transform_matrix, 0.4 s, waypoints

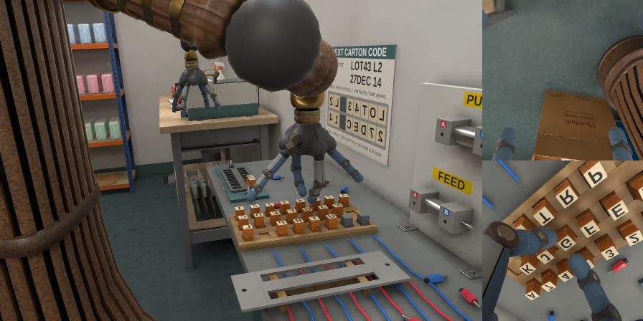R 565 -29 921, 0 0 -100, -29 96 0, 26, tips 0 -23 179, 146 0 158, 0 23 179, -146 0 158. L 211 743 1023, 0 0 -100, 93 -38 0, 195, tips 0 110 179, 110 0 179, 0 -110 179, -110 0 179. Base. Camera 413 -862 1271, -1 96 -30, 100 -1 -5
right matrix: -0.957 -0.289 0.004 0.565 -0.289 0.957 0.001 -0.029 -0.004 0.000 -1.000 0.921; gripper: 0.026; thumb: 0.000 -0.023 0.179; index: 0.146 0.000 0.158; middle: 0.000 0.023 0.179; ring: -0.146 0.000 0.158
left matrix: 0.377 0.926 -0.003 0.211 0.926 -0.377 0.000 0.743 -0.001 -0.003 -1.000 1.023; gripper: 0.195; thumb: 0.000 0.110 0.179; index: 0.110 0.000 0.179; middle: 0.000 -0.110 0.179; ring: -0.110 0.000 0.179
base: 0.000 0.000 0.000

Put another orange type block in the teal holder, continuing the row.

right matrix: -0.899 -0.438 0.003 0.581 -0.438 0.899 -0.001 -0.063 -0.002 -0.002 -1.000 0.894; index: 0.145 0.000 0.158
left matrix: 0.377 0.926 -0.003 0.211 0.926 -0.377 0.001 0.744 0.000 -0.003 -1.000 1.022
